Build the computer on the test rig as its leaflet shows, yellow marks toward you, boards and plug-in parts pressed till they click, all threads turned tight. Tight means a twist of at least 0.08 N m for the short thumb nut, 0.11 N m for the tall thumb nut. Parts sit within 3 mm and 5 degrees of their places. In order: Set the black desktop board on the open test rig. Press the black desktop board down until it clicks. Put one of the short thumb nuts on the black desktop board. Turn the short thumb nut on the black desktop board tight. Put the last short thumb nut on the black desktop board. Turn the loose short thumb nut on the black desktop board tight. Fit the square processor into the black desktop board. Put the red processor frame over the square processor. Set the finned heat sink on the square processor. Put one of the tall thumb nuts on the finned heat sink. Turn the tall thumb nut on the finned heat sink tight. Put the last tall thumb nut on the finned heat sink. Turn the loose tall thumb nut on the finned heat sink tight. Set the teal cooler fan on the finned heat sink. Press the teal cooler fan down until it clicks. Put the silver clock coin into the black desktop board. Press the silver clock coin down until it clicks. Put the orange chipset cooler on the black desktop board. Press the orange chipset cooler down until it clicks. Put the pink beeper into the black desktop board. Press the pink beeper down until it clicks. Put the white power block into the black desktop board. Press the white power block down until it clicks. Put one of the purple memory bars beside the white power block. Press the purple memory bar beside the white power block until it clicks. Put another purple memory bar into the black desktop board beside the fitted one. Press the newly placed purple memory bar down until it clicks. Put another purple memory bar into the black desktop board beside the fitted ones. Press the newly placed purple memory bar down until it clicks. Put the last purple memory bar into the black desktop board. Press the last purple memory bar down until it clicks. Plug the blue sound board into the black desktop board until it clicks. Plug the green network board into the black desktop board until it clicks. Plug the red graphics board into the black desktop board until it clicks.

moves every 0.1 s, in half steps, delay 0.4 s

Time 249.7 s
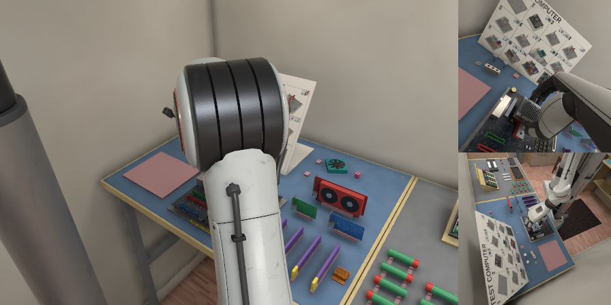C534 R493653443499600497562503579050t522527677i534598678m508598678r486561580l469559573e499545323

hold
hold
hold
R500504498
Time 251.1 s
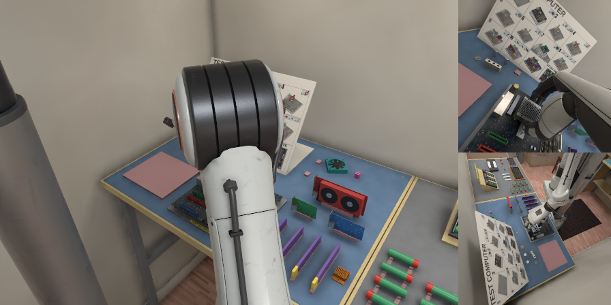C534 R493658443499600497562503578051t522526677i534598678m509599678r486561580l469559573e498546326

Rt500499500i500502500m500502500
Rt500499500i500502500m500502500
Rt500498500i500503500m500503500
Rt500496500i500507500m500508500r500497504l501498503
Rt500498500m500507500r500496505l500498504
Rt500501500r500500507l501497508
Rt500503500r500499505l500499505
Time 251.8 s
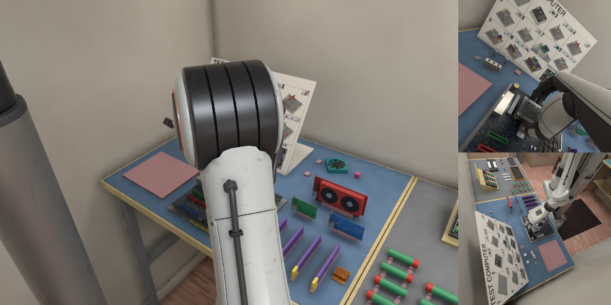C534 R493659443499600497562503578057t522524677i534602678m509602678r486561580l469559573e498546326

hold
Rr500500503l501500502
R500488498r500500503l501500502
R500472498l501500502
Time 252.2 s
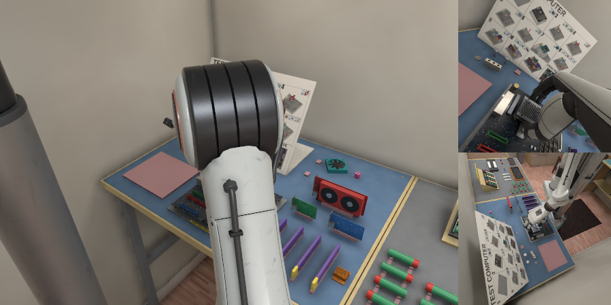C534 R493659443499600497562503578064t522523677i534608678m509609678r486559587l469556580e498546326

R500464498r500500503l500500502
R500470498
R500478498r500499502l500499502
Rl501499501
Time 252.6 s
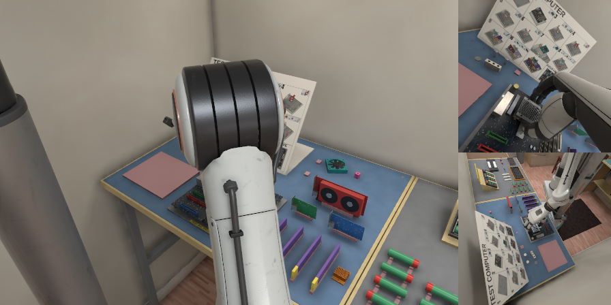C534 R493656443499600497562503578063t522524677i534608678m509609678r486558591l470556582e498545324

hold
hold
hold
R500482498
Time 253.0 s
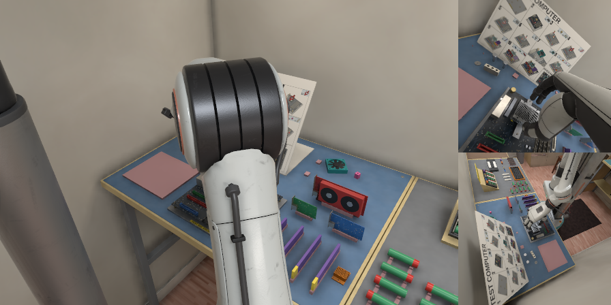C534 R493651443499600497562503578063t522524677i534608678m509609678r486557593l469555584e498544323

R505468497
R518464483
R535474469
R555488455
R564502449
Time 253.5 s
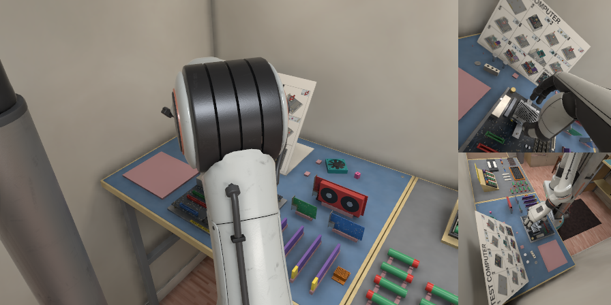C534 R493649443499600497562503578063t522524677i534608678m509609678r486557593l470555584e499544322

R560510452
R548510459
R535508469
R525504479
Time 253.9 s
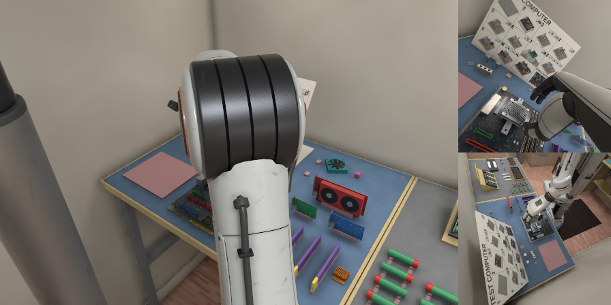C534 R502645435499600497562503578063t522524677i534608678m509609678r486557593l470555584e503540312

R511502488
hold
hold
hold
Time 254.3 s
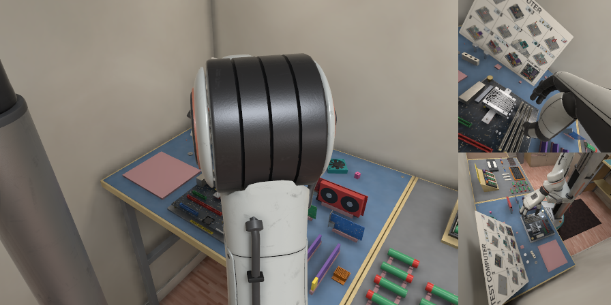C534 R512648428499600497562503578063t522524677i534608678m509609678r486557593l470555584e505538307

B499502500
B497509500
B493520500
B489530500
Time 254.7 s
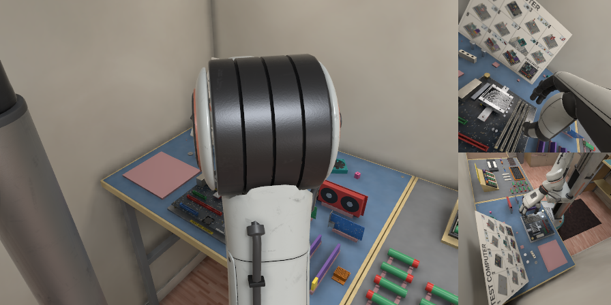C534 R513648427499600497562503578063t522524677i534608678m509609678r486557593l470555584e505538306

B486539500
B484546500
B482553500
B480558500
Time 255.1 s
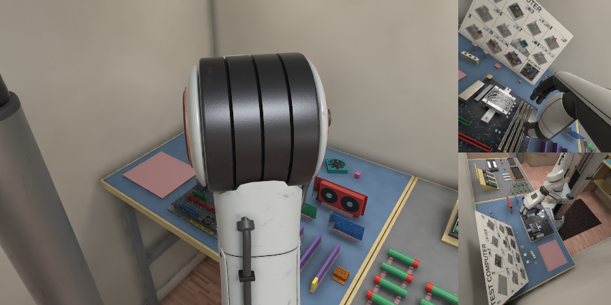C534 R508648430499600497562503578063t522524677i534608678m509609678r486557593l470555584e498538311

B478560500
B477563500
B478562500
B479560501
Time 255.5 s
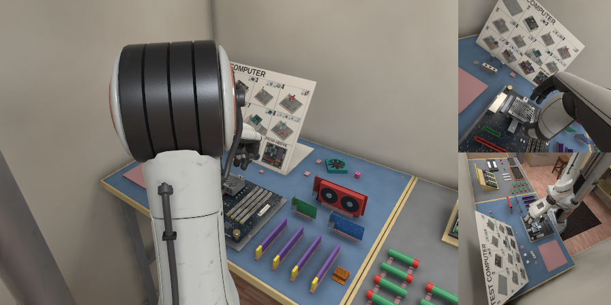C534 R492648441499600497562503578063t522524677i534608678m509609678r486557593l470555584e484538320

B480556501
B482550500
B484545500
B488536500
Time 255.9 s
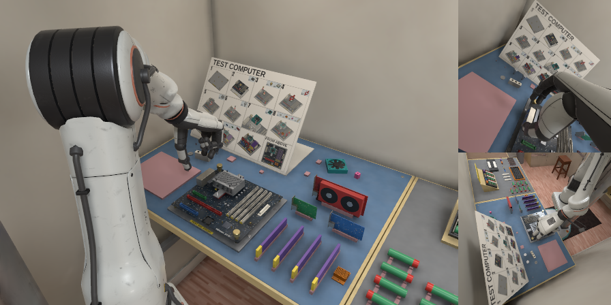C534 R464648458499600497562503578063t522524677i534608678m509609678r486557593l470555584e454538339

B491527500
B494518500
hold
R502498498
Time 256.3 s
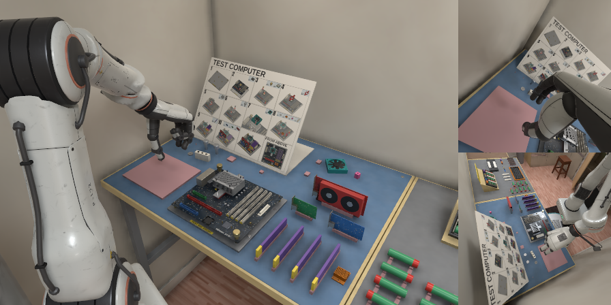C534 R444648470499600497562503578063t522524677i534608678m509609678r486557593l470555584e436538350

hold
hold
hold
hold
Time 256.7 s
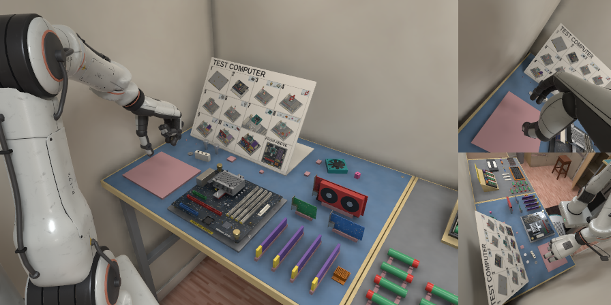C534 R439648474499600497562503578063t522524677i534608678m509609678r486557593l470555584e432538353

hold
R500482498t500503500i500498500m500497500
R506466501500502500500t500509500i500492500m500491500
R523466515500510500500t500513500i500488500m500487500
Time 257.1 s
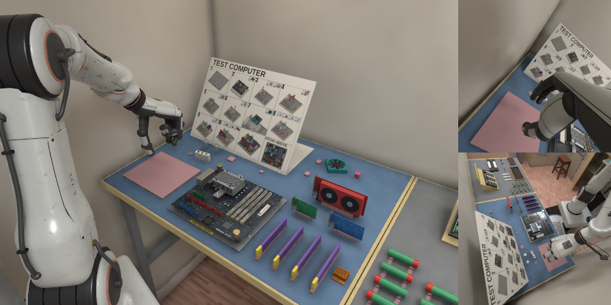C534 R439648474499600497562503578063t522524677i534608678m509609678r486557593l470555584e432538353

R545482530500520500500t500512500i500488500m500487500
R557502539500528500500t500511500i500489500m500493500
R559516541502532498500t500504500i500494500m500494500
R557522541502534498500t499504500i500496500
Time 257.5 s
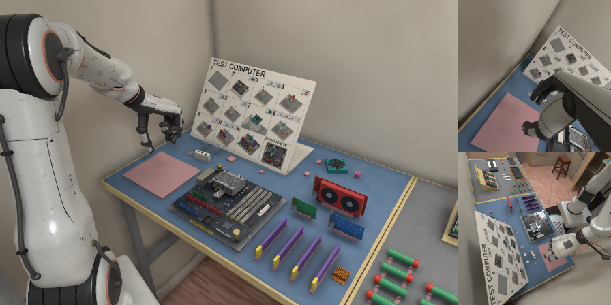C534 R440643474499600497563503577051t522530677i534602678m509602678r486557593l470555584e432538353

R553522538502534498500t500504499i500498500m500496499
R553522538502534498500t500502500i500499500m500499500
R555522539503534497500t500501500
R553522538501530496500
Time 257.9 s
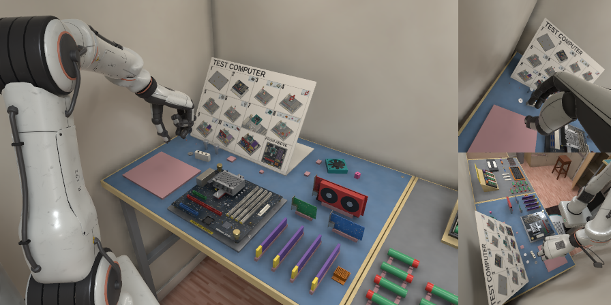C534 R452644483498600498579503562028t522541677i534590678m509591678r486557593l470555584e433542366

R550520535500526498500
R537516527502516498500
R527510518502508498500
R513502507500504498500
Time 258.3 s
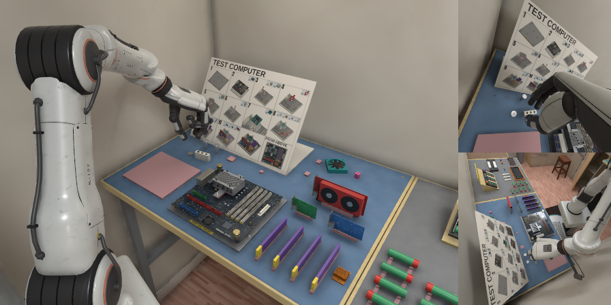C534 R464649493499600499592502540024t522544677i534589678m509589678r486557593l470555584e435550380

hold
R498498498
hold
hold
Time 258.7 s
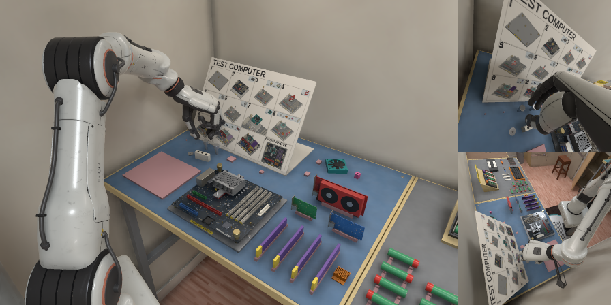C534 R471653498499600499596501529024t522544677i534589678m509589678r486557593l470555584e437554387

hold
hold
hold
hold
R497508512
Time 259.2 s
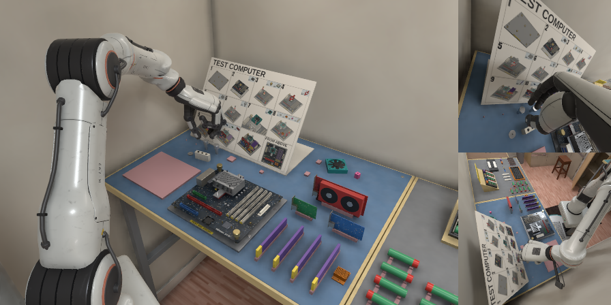C534 R471653499499600499596501529024t522544677i534589678m509589678r486557593l470555584e437554387

R495518523
R495528521
R497532512
R499528504
R498522500
R498510498
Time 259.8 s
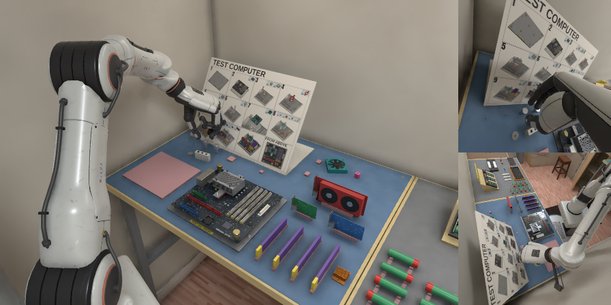C534 R470656502499600499596501529024t522544677i534589678m509589678r486557593l470555584e437558391

hold
hold
hold
hold
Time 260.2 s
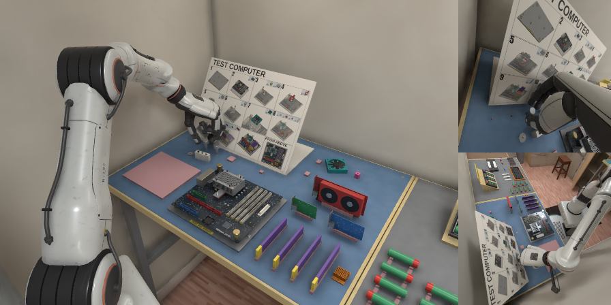C534 R470662503499600499596501529024t522544677i534589678m509589678r486557593l470555584e437560393

Rt500506500i500494500m500494500
hold
Rt500506500i500494500m500494500
Rt500505500i500494500m500494500
Rt500500499i500494500m500499499
Rt500505498i499498499m500497498
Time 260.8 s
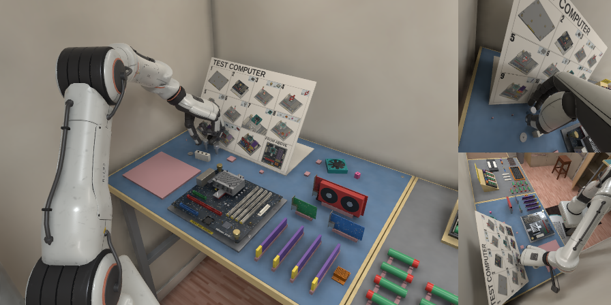C534 R470662503499600499596501529015t522548677i534584678m509585679r486557593l470555584e437560393

Rt501513496i499496498m500494497r499501498l500501498
Rt501517495i499495497m500492497r500500496l501500496
Rt501515496i499494498r500500496l501501496
Rr500500496l501501496
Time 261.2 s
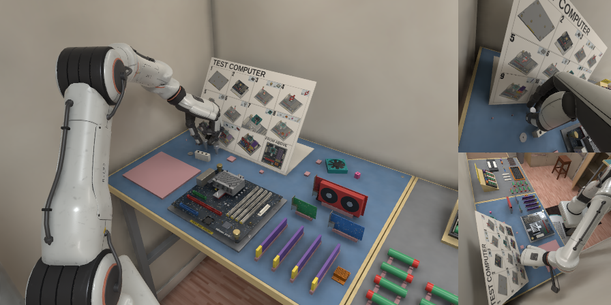C534 R470662503499600499596501529012t522548677i534580679m509583678r486557593l470555584e437560393

Rr500500496l501501496
Rt501513496r500501496
Rr500501496l500501497
Rr499501496l500501497
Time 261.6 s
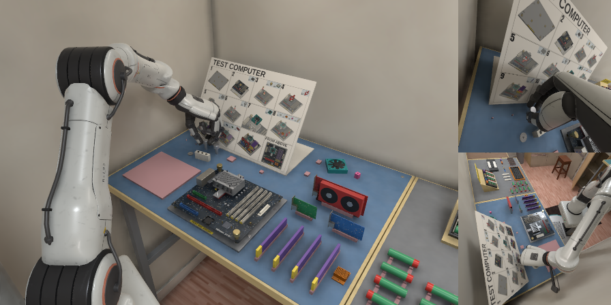C534 R470662503499600499596501529009t522551677i534581678m509583678r486557589l470556580e437560393

hold
R501490496r499501497l500501497
R501474496
R501454494502498500500
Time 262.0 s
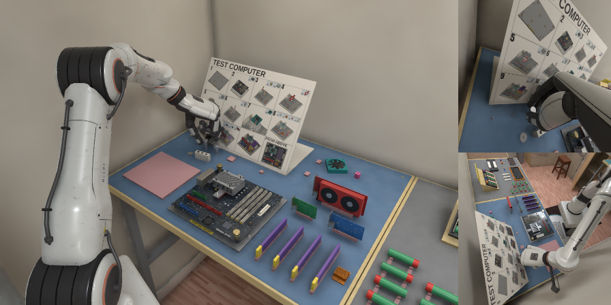C534 R470662503499600499596501529009t522551677i534581678m509583679r486558583l470558575e437560393

R500440490500496500500r500502499l500501499
R504432472500494500500
R509430449500492500500t501514495i498493497r500502499
R513444423500488500500t501513496
